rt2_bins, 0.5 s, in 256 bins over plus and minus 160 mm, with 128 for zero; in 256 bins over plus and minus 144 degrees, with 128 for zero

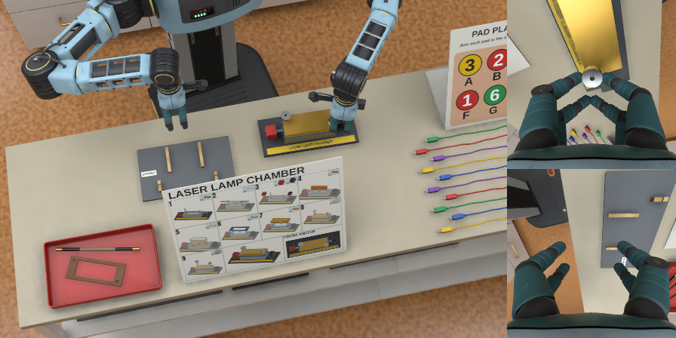R 350 -200 937, 0 0 -100, 98 -21 0, 70, tips 19 -43 131, 19 43 131, -19 43 131, -19 -43 131. L 515 195 892, 0 0 -100, -86 52 0, 23, tips 18 20 131, 19 -19 131, -19 -7 127, -19 5 127. Base. Camera 1239 -310 2625, -36 13 -92, 36 93 -1

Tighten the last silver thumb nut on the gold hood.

0 128 128 128 128 128 128 95 128 128 128 128 128 128 128 128 128 128 128 128 113 127 128 128 128 182 172 128 133 128 128 122 128 128 116 131 128 143 131 128 128 128
